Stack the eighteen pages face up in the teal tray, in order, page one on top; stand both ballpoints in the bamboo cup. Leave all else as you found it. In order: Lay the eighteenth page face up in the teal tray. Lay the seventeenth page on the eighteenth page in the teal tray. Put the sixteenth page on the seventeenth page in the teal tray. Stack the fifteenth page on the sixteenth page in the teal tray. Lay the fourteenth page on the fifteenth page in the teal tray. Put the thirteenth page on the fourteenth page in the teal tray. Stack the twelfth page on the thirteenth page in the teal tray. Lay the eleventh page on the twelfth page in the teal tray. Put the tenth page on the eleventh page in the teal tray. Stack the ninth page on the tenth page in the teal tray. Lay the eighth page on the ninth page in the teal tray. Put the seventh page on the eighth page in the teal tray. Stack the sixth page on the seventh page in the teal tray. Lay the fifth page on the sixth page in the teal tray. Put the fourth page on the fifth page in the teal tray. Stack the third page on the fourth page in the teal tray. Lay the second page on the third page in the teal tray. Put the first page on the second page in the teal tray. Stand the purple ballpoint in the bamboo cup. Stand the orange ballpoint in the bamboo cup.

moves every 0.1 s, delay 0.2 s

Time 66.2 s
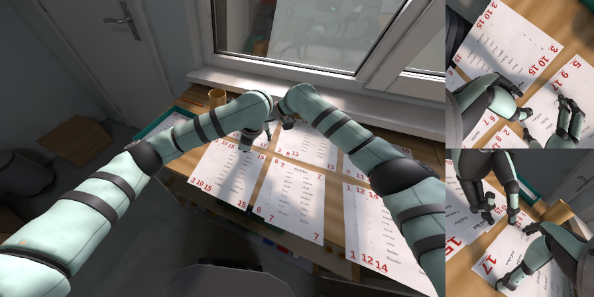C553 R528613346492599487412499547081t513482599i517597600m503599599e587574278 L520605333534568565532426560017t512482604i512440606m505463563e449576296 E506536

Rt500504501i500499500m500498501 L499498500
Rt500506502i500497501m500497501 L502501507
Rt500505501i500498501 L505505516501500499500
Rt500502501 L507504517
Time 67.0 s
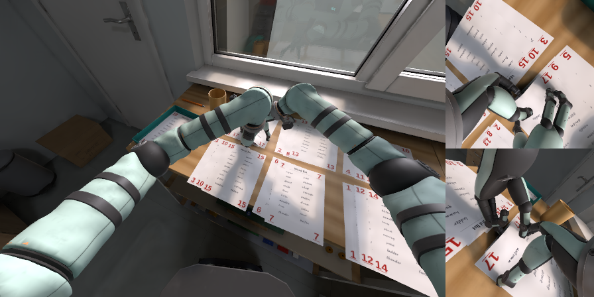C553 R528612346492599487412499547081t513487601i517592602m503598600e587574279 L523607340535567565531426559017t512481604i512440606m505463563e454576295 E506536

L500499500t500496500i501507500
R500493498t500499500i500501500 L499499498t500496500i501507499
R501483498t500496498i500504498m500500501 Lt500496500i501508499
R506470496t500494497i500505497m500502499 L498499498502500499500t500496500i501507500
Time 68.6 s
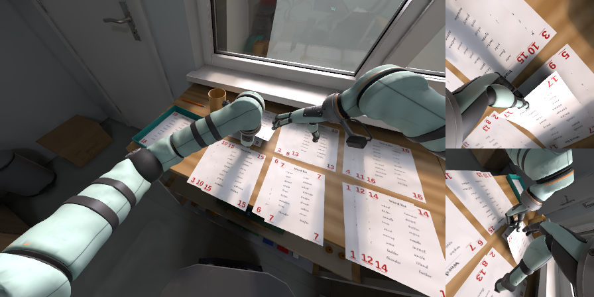C553 R551585321510597521412499547081t513481599i517598599m503598600e620559255 L523604341540553575514416552000t512466606i514457605m505463563e448581293 E506536

R507496488504500497500 Lm500500497
R503498495
Lm500500498
L499498499500500499500
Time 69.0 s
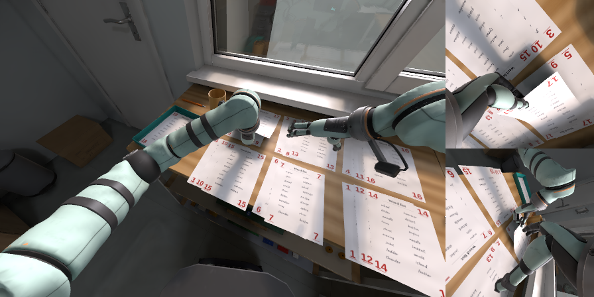C553 R558582312518593533412500547081t513481599i517598599m503598600e627554243 L523602341540550577505415552000t512466606i514456605m505463559e446582294 E506536

hold
L499498498500500500500
L499497499
L499483500
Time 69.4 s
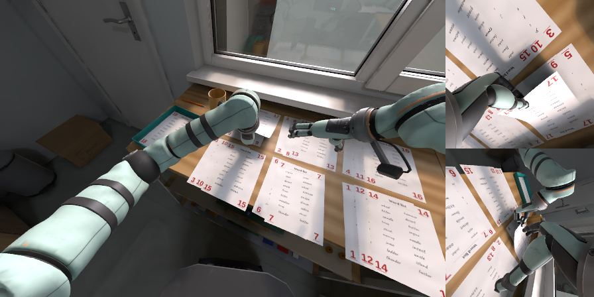C553 R559582312518593533412500547081t513481599i517598599m503598600e627554242 L523602341541549577504415553000t512466606i514456605m505463558e446582293 E506536

L500465501
L500454501499500500500e508474510
L500450500
L500449501
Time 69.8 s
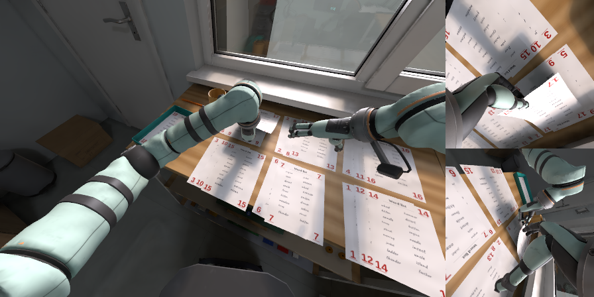C553 R559582312518593533412500547081t513481599i517598599m503598600e627554242 L524595342540550577504415553000t512465606i514456605m505463558e447578295 E506536

L500448501
L499447501
L497448502
L488456503501501501500
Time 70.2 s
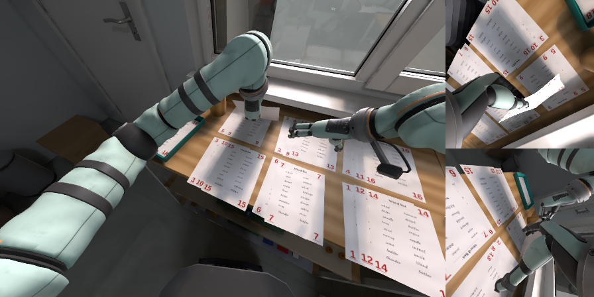C553 R559582312518593533412500547081t513481599i517598599m503598600e627554242 L524573342540550576504416553000t512465606i514456605m505463558e450563300 E506536

L477466504502502502500
L464479506502504502500e478493502
L454489508502504503500e468502501
L448494508502504504500e463504499
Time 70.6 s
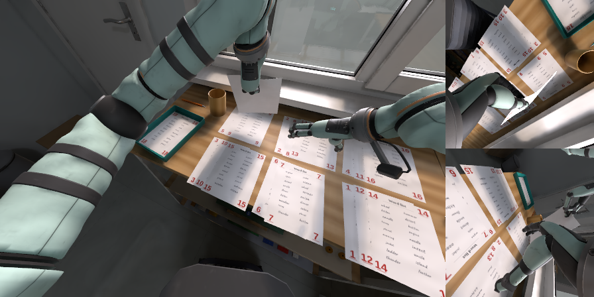C553 R559582312518593533412500547081t513481599i517598599m503598600e627554243 L519554344541550576507415552000t512465606i514456605m505463558e447548302 E506536

L447496508502505505500
L446496508503505505500
L446497508503504505500
L446496508502504504500
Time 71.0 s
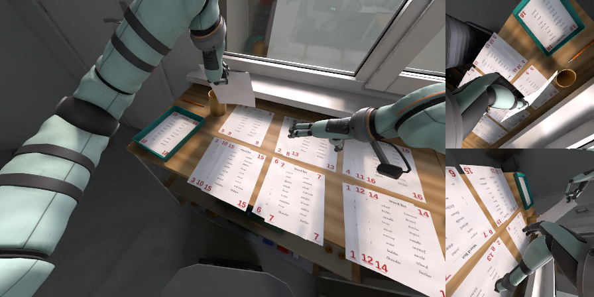C553 R559582312518593533412500547081t513481599i517598599m503598600e627554242 L498551348544550575515414549000t512465606i514456605m505463558e431549301 E506536

L447496508502505504500e470507491
L449496508502504504500e474508490
L452497508502503504500
L458496506502502503500
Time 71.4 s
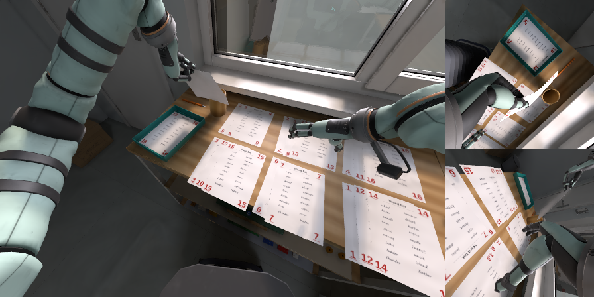C553 R559582312518593533412500547081t513481599i517598599m503598600e628554242 L474550352546550574524413544000t512465606i514456605m505463558e415550297 E506536

L465497504501501502500e482499491
L472501503e484500491
L478506501499499499500
L485515498498497496500
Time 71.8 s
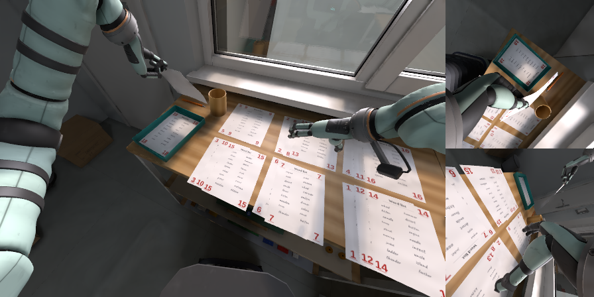C553 R559582312518593533412500547081t513481599i517598599m503598600e628554242 L456549355547550573529414541000t512465606i514456605m505463558e404551292 E506536

L489523495497496495500
L490529490496496493500
L490531486495495492500
L487533481495495493500
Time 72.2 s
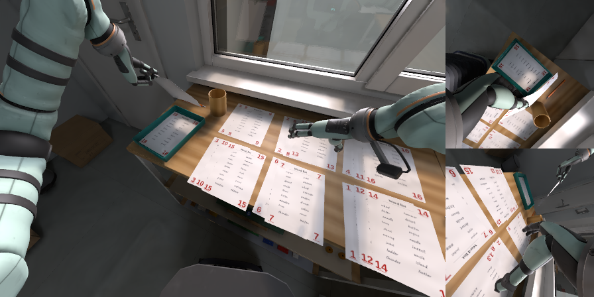C553 R559582312518593533412500547081t513481599i517598599m503598600e628554242 L448556355546550573524414544000t512465606i514456605m505463558e399556288 E506536

L484535477495496495500e483530477
L483537475496497497500
L484538476
L486538479498500500500
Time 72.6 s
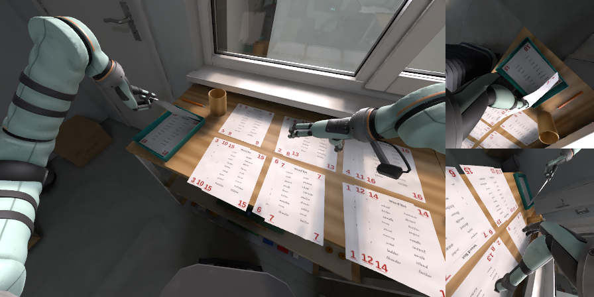C553 R559582312518593533412500547081t513481599i517598599m503598600e628554242 L443571347547550573511415551000t512465606i514456605m505463558e391568279 E506536

L488538482
L490536486e501529479
L492532488499500501500e504526483
L495522492e504517489
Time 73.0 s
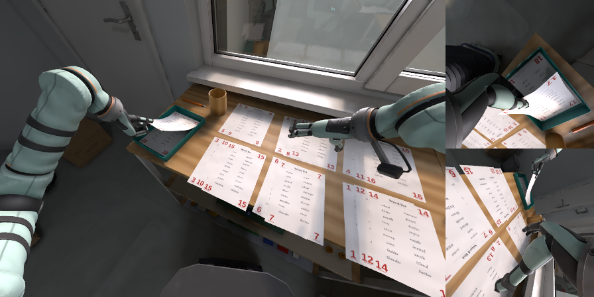C553 R559582312518593533412500547081t513481599i517598599m503598600e628554243 L436589338546552572510416554000t512465606i514456605m505463558e385581266 E506536

L498511495e503509495
L499504497e502504499
Le502501501
hold
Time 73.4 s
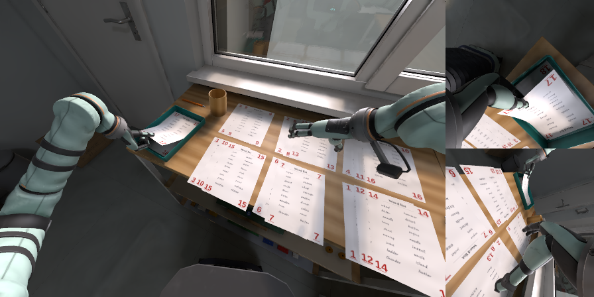C553 R559582312518593533412501547081t513481599i517598599m503598600e628554243 L434600335546552572510417554000t512465606i514456605m505463558e386589260 E506536

hold
L501498500499500500500
L501496501t501494498i501505498
L501495502t501502499i500497500m500500502
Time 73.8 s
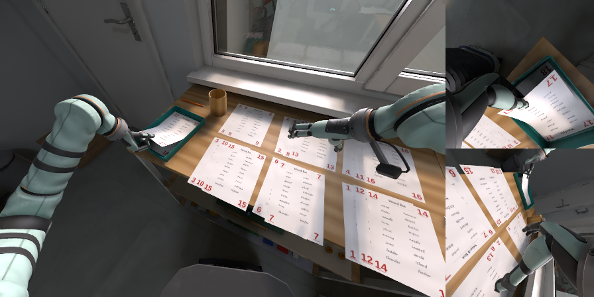C553 R559583312518593533412501547081t513481599i517598599m503598600e628554243 L434600335546553572510417555000t512465606i514456605m505463558e386590260 E506536

L501495501t501510499i499490500m500500504
L497495495t501511499i499488500m500500505
L493495489t500510499i499489500m500500502
L492495487i499495500m500500501
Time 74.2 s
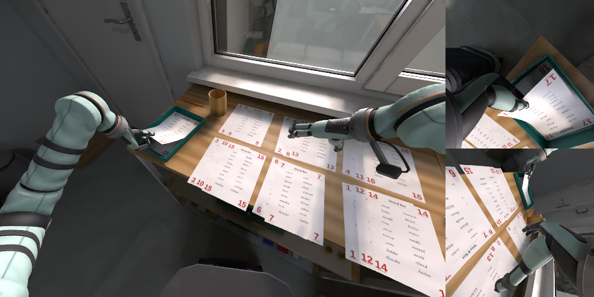C553 R559583312518593533412501547081t513481599i517598599m503598600e628554243 L434599336546553571510417555000t513468605i514454605m505463559e386588261 E506536

L492494488t500502500
L495487492
L498478496
L499471498e494479509
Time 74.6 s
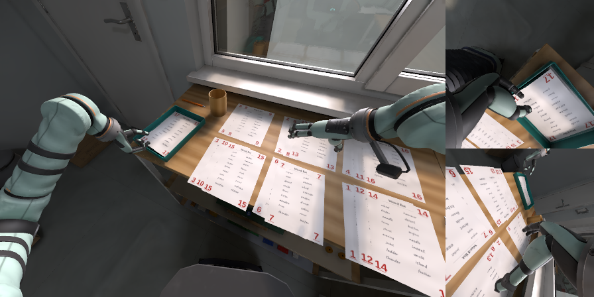C553 R559583312518593533412501547081t513481599i517598599m503598600e628554243 L431598331546553571510417555010t513477604i513444605m505463562e382587257 E506536

L499468498e494477510
L500467499500500500500e495476510
L500470499e497477509
L500478499e498484506
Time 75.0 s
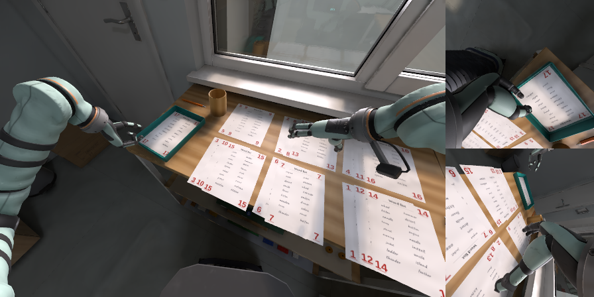C553 R559582312518593533412501547081t513481599i517598599m503598600e628554243 L430586330546553571510417555010t513477605i513444605m506463562e378577259 E506536

L500488499
L500495499
hold
L500498499
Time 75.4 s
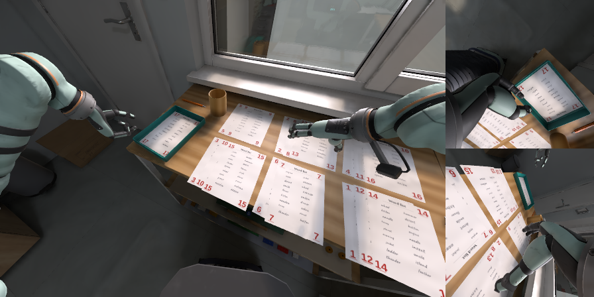C553 R559582312518593533412501547081t513481599i517598599m503598600e628554243 L430577330546554571510417555010t513477605i513444605m506463562e377569262 E506536

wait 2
B501497493
B504493479
B506488465
B507484453
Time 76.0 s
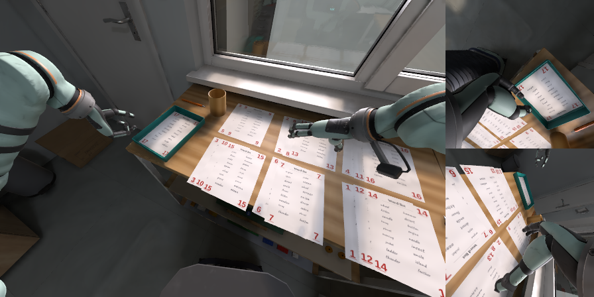C553 R559582312518593533412501547081t513481599i517598599m503598600e628554243 L430577330546553571510417555010t513477605i513444605m506463562e378569262 E506536

B509480442
B510477434
B511475430
B511475429
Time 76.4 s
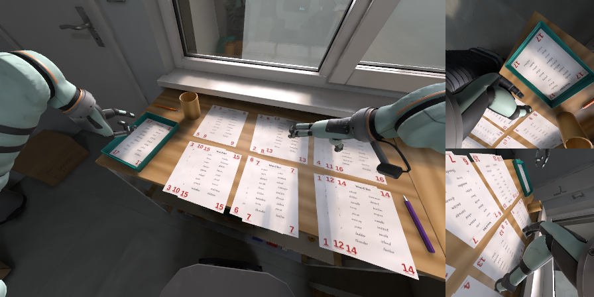C553 R559582312518593533412501547081t513481599i517598599m503598600e628554242 L430577330546553571510417555010t513477605i513444605m505463562e378569262 E506536

B510476431
B509477435
B509480443
B508484454
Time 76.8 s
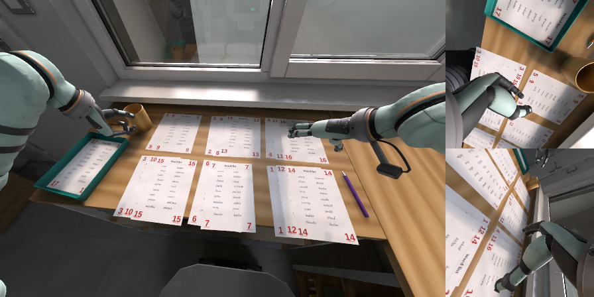C553 R559582312518593533412500547081t513481599i517598599m503598600e627554242 L430577330546554571510418556010t513477605i513444605m505463562e377569261 E506536

B505489467
B503494481
hold
hold
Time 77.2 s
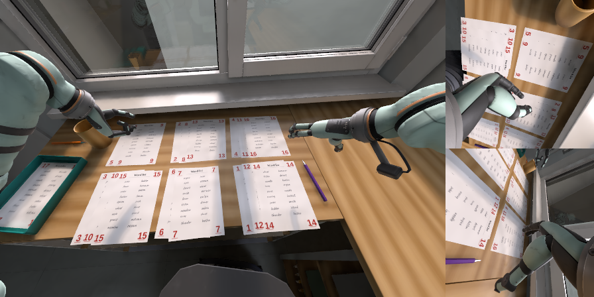C553 R559583312517593533412500547081t513481599i517598599m503598600e627554242 L430577330545554571511418556010t513477605i513444605m506463562e376569261 E506536

hold
hold
hold
hold
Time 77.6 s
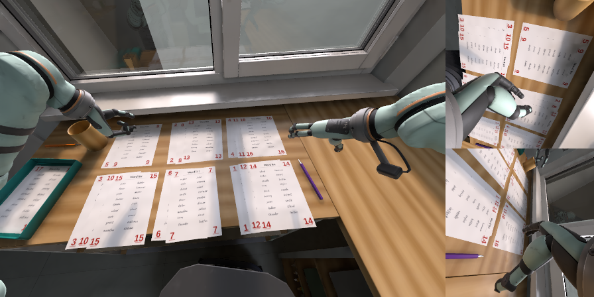C553 R559582312518593533412501547081t513481599i517598599m503598600e628554243 L430577330546553571510417555010t513477605i513444605m506463562e377569262 E506536

hold
hold
R493503507495495502500t498497498i500502498m500503498 L522502495499497501500t500504500i500496500
R487507515490489504500 L544505492499494502500
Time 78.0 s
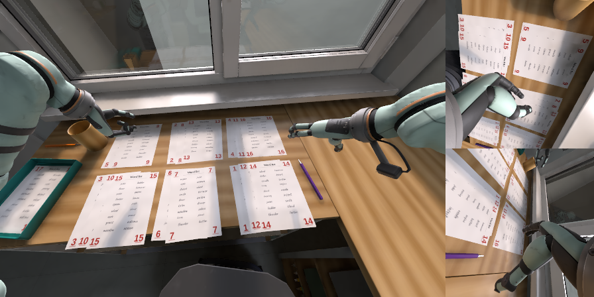C553 R559582312518593533412501547081t513481599i517598599m503598600e628554243 L430577330546553571510417555010t513477605i513444605m505463562e377569262 E506536

R485508518488487504500t500497498 L552507492499494503500e520497529
R485508517488487504500 L552507491498494503500t500502500e525498533
R484507516488488504500 L551506489498493502500e529496535
R484507516488488504500 L551506489499493502500e533496535
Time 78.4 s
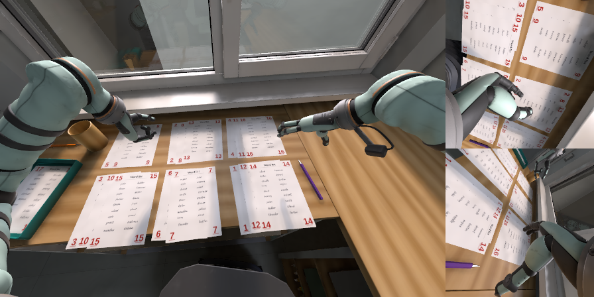C553 R553586318509598520405502532081t512478597i517600598m503601598e623558252 L448580327538556574509419558016t513480605i513441605m505463562e382568269 E506536

R484507516489488504500 L552505490499494502500e539496535
R484508516489488505500 L552505490498494502500e543496533
R484509516489488504500 L552506490498494502500e547495530
R484510516489488504500 L552507490498494502500e549495527
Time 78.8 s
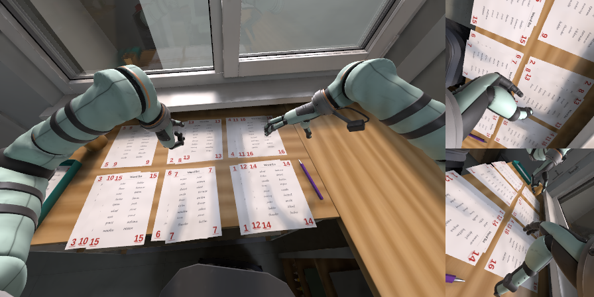C553 R546590325500600502401500513081t513478596i517600597m503601598e612562264 L470583323527559576506420560016t513481605i513440605m505463562e396565284 E506536

R485514513491490503500 L551507490498494502500e552495523
R487520509494493502500 L551506490498493502500e554495519
R490523504497497501500 L552505490499493502500e556495514
R493524500499499500500 L552506490499494502500e556497510
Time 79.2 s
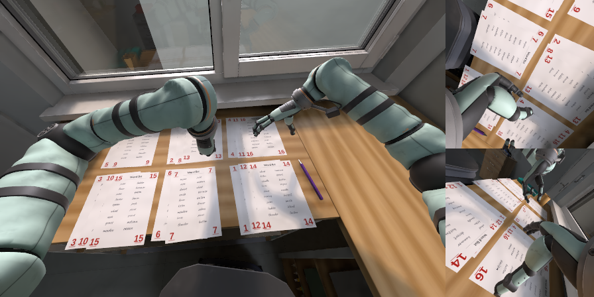C553 R539596331495599486400495497081t513478596i517600597m503601598e598564276 L492587320517563576503422563016t513481605i513440605m505463562e417561296 E506536

R496518499 L552506489498494502500e556498505
R497509499 L551507490498494502500e557498500
R499502499 L551506491499494502500e556499494
L549507491499494502500e554501490
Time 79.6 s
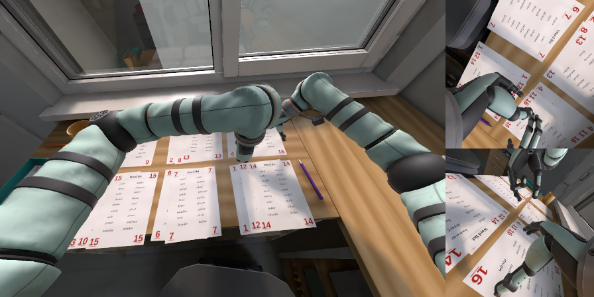C553 R536606332495599484400494495081t513478596i517600597m503601598e592569278 L514591316506565576500424565016t513481605i513440605m505463562e441558301 E506536

L541511495499495502500
L531516500499496501500
L518520505
L506521509
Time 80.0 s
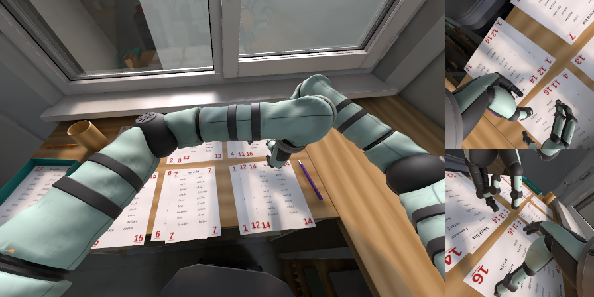C553 R536607332495599484400494495081t513478596i517600597m503601598e592569278 L533596314496566575497425566016t513481605i513440605m505463562e464557297 E506536

L501516507500500499500
L500508503
hold
L499499499
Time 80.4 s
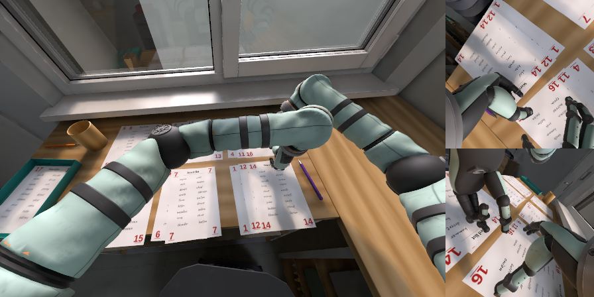C553 R536606332495599484400494495081t513478596i517600597m503601598e592569277 L537604317495567574496426567016t513481605i513440605m505463562e470563294 E506536

hold
hold
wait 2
R498508499
R498516499
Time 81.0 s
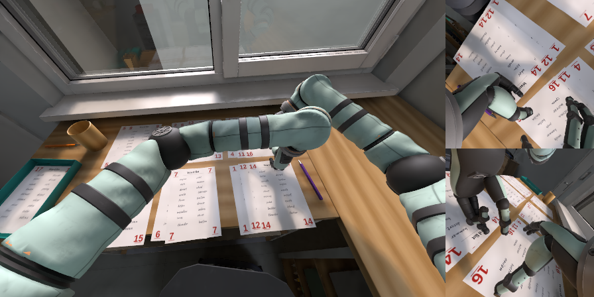C553 R536607332495599484400494495081t513478596i517600597m503601598e592569278 L537605317495567574496426567016t513481605i513440605m505463562e469564294 E506536

R499513499
R500507499
R502502499
R504499499 L499498499
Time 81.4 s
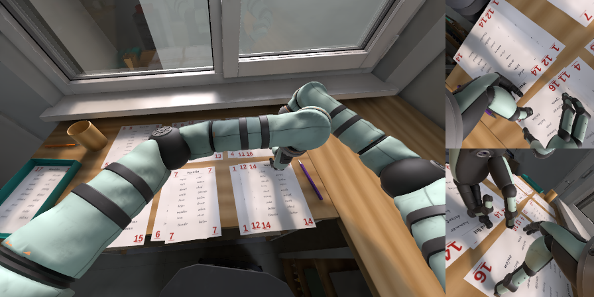C553 R535612332495599484400494495081t513478596i517600597m503601598e591572277 L537605317495567574496426567016t513481605i513440605m505463562e469564294 E506536

R506499499
R506499499
R503499499500500499500
R500500499500500498500t500501501
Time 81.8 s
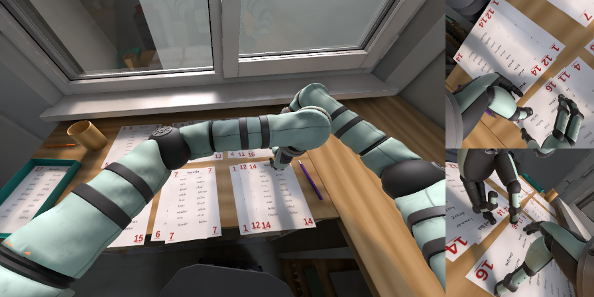C553 R538613332495599484400494495081t513478596i517600597m503601598e591573277 L537605318495567574496426567016t513481605i513440605m505463562e470564294 E506536

R499501499500499497500
R499501499501499497500t500502501i500498501m500498501
R498500498501500498500t500503501m500499500
R498500498t500507503i500496502m500497501
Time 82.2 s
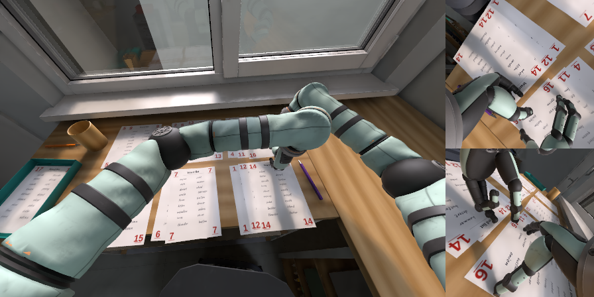C553 R538613333499599484400498494081t513478597i517600597m503602598e591572277 L537605318495567574496425567016t513481605i513440605m505463562e470564294 E506536

R497500499t500509504i500494503m500496502
Ri500495502
R497500498
R497500498t499506503i500498501
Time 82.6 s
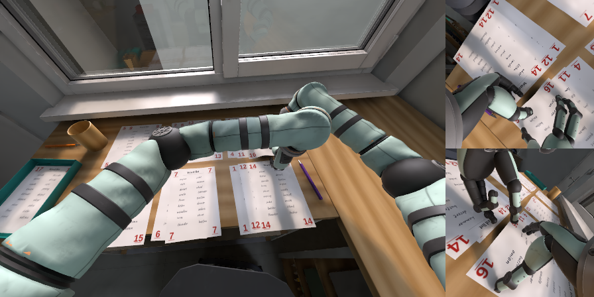C553 R538613333499599485400498494081t513482599i517595600m504600598e591572277 L537605318495567574496426567016t513481605i513440605m505463562e469564294 E506536

Rm500498501
Rt499506502i500498501m500497501
Rt499507502i500498501m500497502
Ri500498501m500496502
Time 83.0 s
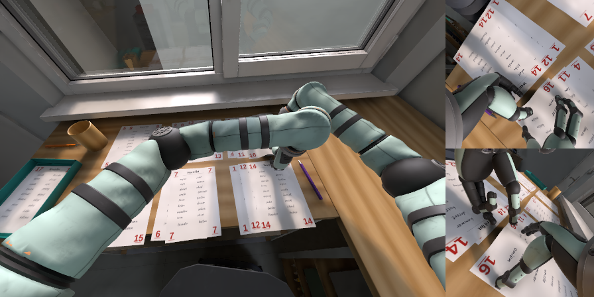C553 R537613333500599485400499494081t514484600i517593601m503598599e591572278 L537605318495567574496426567016t513481605i513440605m505463562e469564294 E506536

hold
Rt500504501m500497502 L499501507
Rt500502501i501500500 L498505515
L497504517
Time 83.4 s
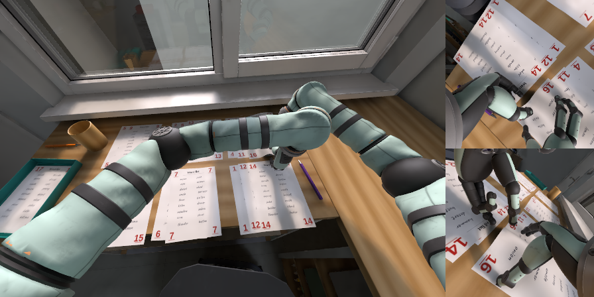C553 R537613333500599485400499494081t513487601i517592602m503597600e591572278 L537605318495567574496425567016t513481605i513440605m505463562e470564294 E506536

R499502499 L497501516t500498500i500501500
Rt499501500 L498499512500500500500t500494500i500505500
L499500509
Lt500495500i500505500
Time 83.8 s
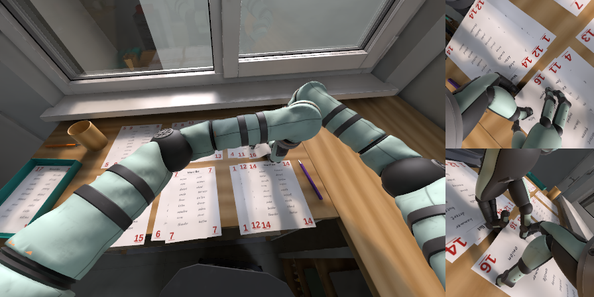C553 R537613333499599485400498494081t514487601i518592602m503597600e591572278 L536607326495567574496426567015t513480605i513441605m505463562e470565294 E506536

R499501499 Lt500496500i500505500
R500494499t499500500i500501500m500498501 L498499498t500496500i501505500
R501484498t499497499i500504499m500500501 Lt500496500i501505500
R505470499t500494498i500505498m500502500 L499498498502500500500t500495500i501505500
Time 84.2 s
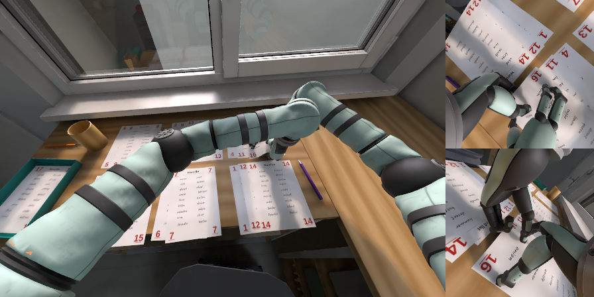C553 R537612333499599485400498494081t514487601i518592602m503597601e591572278 L536607327495567574496426567006t513474605i513447605m505463562e471565293 E506536

R512460499t500494498i500505498m500503499 L499498496504500500500t499495500i500505500
R519460496502500500500 L499498496504500500500t499495500i500505500
R523467494505500500500m500501499 L499498497504500500500t500495500i501505500
R529475490509500500500 L499497497505499499500t500495500i501506499
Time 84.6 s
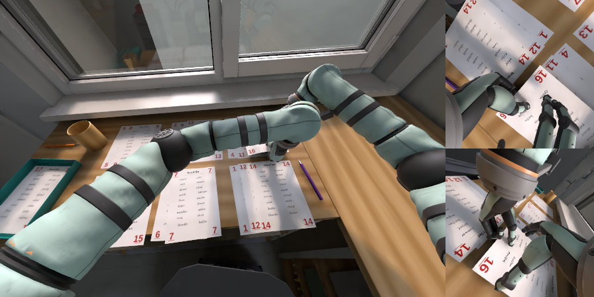C553 R541599332500599486400499494081t513481599i518597600m503598601e594566277 L536607326495564577496423564000t513469605i514453606m505463562e470565293 E506536

R534481486512500501500 L499497497506498497500t500494500i501506499
R537486484514500501500 L499497497506498497500t500493499i501507498
R538488484515500500500 L499496497505497497500i500504499
R538489483516500500500 L498494498505496495500t501492497i501508497m500500499
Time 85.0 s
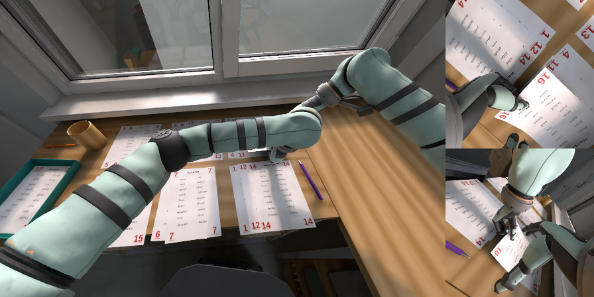C553 R555589328499600501400499494081t513480599i518598600m503599600e607561269 L536607326495558581493419558000t512466606i514454606m505463562e469566294 E506536

R537489483516500501500 L498492499505496493500m500500497
R535490485514499501500 L498490499504496493500
R531491487512499500500 L499490499503495493500m500500497
R522493490509500500500 L499493500502497495500
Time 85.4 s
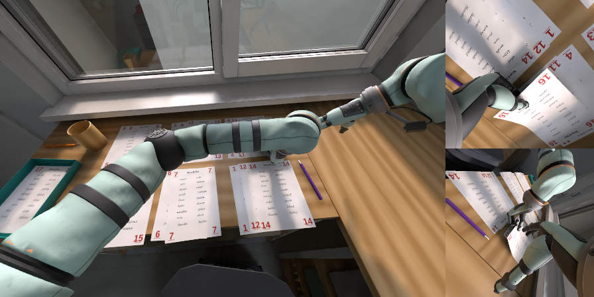C553 R572585322498596526400499494081t513480599i518598600m503599600e621561252 L536604326495552585483415551000t512465605i514454606m505463560e466566295 E506536

R512495494505500500500 L499496499501499498500
R505497497502500500500 Lm500500499
hold
hold
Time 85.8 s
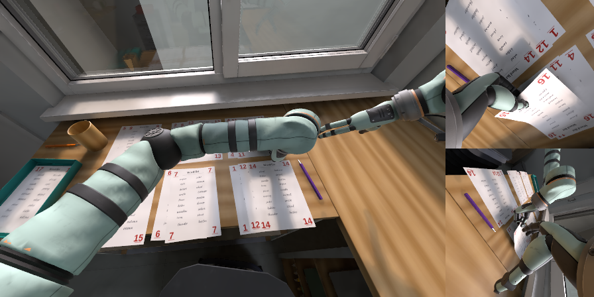C553 R581582319497593537400500494081t513480599i518598600m503599600e627561241 L536602326495550586476415548000t512465605i514454606m506463558e464566296 E506536

L498482500
L498464501
L499458501
L499457501501500500500e504478503
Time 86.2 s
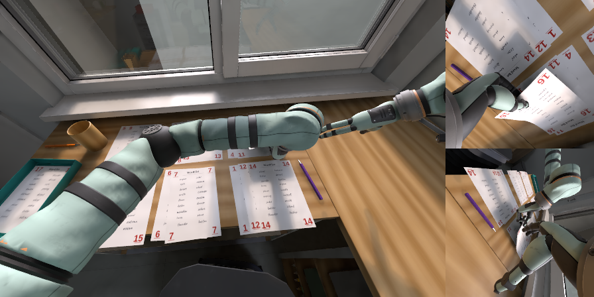C553 R581582319497593537400500494081t513480599i518598600m503599600e627560240 L536597326495550586476415548000t512465605i514454606m506463558e464565296 E506536

L498455502e504476502
L498453502e504472501
L499451501
L499452500
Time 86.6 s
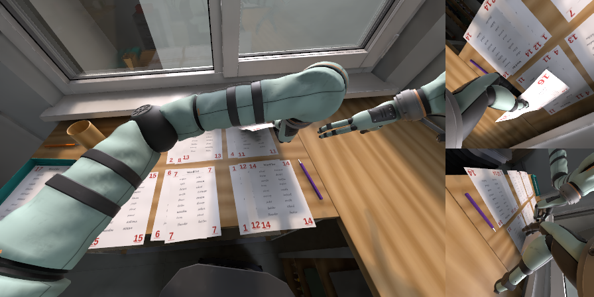C553 R581582319497593537400500494081t513480599i518598600m503599600e627560240 L536578327495550587476415547000t512465605i514454606m506463558e465553298 E506536

L499455500
L498461501
L498473501
L498484500
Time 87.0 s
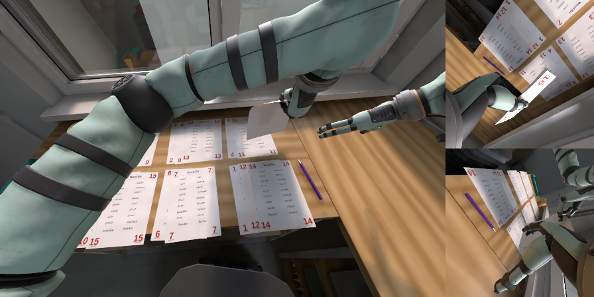C553 R581582319497593537400500494081t513480599i518598600m503599600e627560241 L536558328495550587477415547000t512465605i514454606m506463558e467539297 E506536

hold
L499497499
hold
hold
